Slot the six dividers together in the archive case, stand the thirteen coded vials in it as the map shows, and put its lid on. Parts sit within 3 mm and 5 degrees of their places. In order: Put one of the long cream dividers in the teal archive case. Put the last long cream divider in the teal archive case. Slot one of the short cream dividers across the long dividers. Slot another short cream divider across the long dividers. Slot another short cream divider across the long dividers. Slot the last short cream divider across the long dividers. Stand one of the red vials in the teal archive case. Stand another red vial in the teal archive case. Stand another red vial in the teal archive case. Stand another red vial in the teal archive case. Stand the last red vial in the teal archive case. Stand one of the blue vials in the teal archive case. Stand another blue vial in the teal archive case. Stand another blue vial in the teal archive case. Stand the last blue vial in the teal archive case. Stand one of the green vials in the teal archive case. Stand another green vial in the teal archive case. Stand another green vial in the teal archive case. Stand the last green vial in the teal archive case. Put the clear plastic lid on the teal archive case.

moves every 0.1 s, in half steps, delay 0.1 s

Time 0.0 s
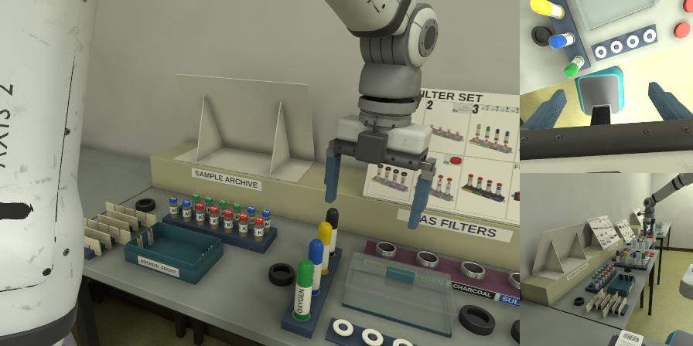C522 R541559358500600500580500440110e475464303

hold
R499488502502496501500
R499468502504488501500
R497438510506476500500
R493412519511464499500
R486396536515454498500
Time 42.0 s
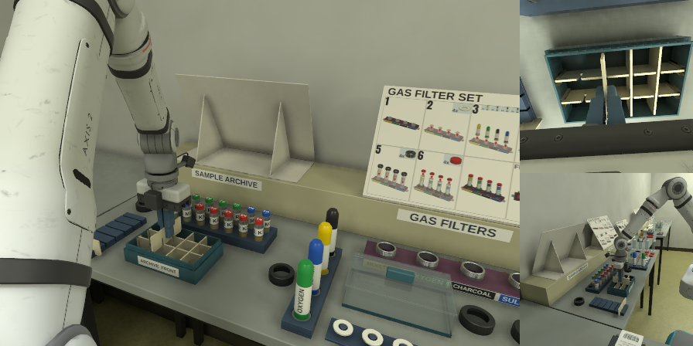C522 R450610418500600500591500459003e454485352

R500532500
R500526500
R500520500
R500518500
R500514500
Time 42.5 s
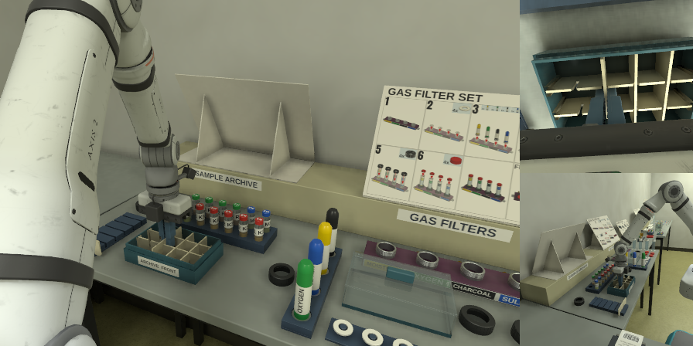C522 R450617418500600500591500459003e453488356

R500508500499500502517
R500504500
hold
hold
hold
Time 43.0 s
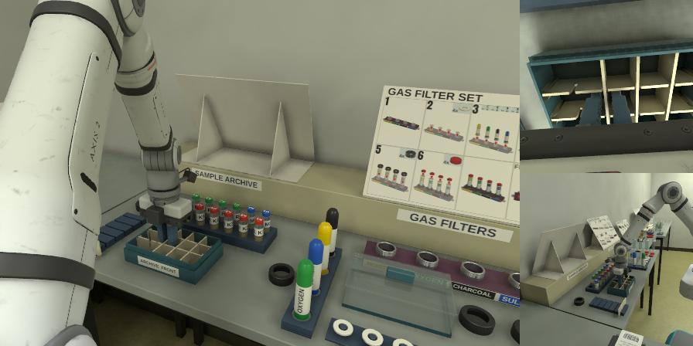C522 R450619418499600500591501459018e454490357

hold
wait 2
R500484500
R500464500500498500500
R498434499501484498500
R494412498501468498500
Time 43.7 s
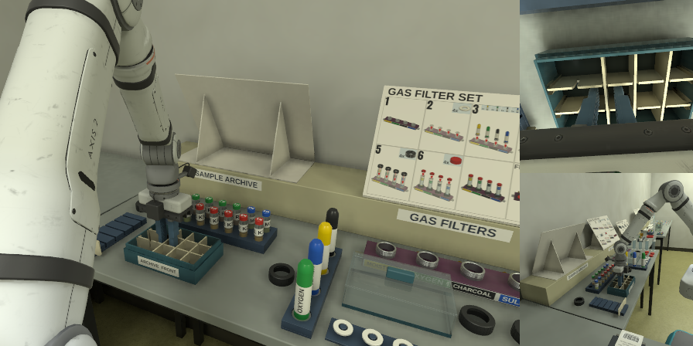C522 R450614418499600500592500460020e454488355

R484402500500452500500
R469408500500440500500
R441440502500434500500
R416476504500432500500
R406500503500432500500
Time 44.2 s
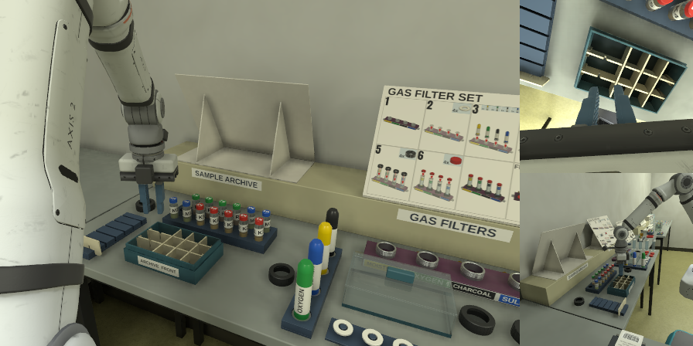C522 R441594419500600500600500507020e451479344

R406506503500432500500
R408508503500432500500
R406512503500432500500
R403520504500432500500
R404526502500434500500
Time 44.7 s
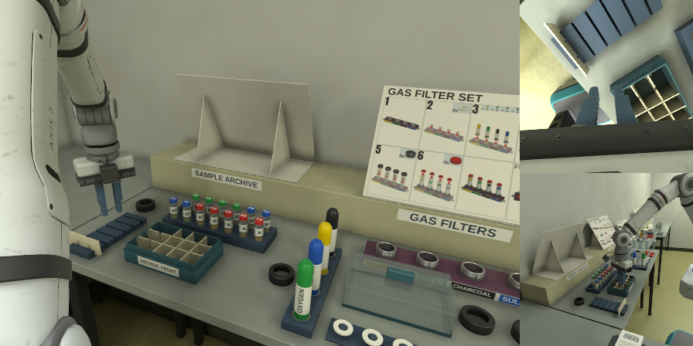C522 R419596420500600500581500558020e440482347

R414540503499442502500
R431548504499452502500
R458544503500468500500
R481530501502482501500
R496516499502492501500
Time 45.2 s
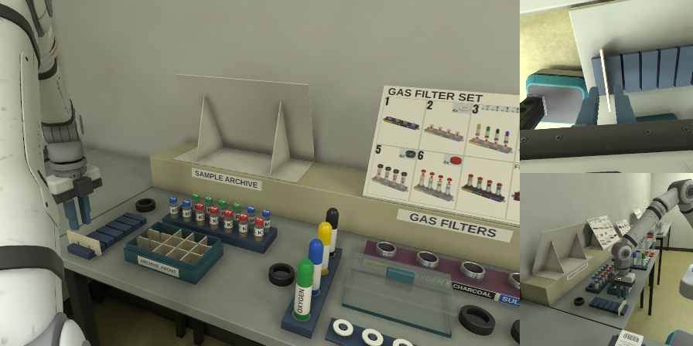C522 R400606420501600500545500590020e429490352

R500506500
R500502500
hold
hold
hold
R502520501
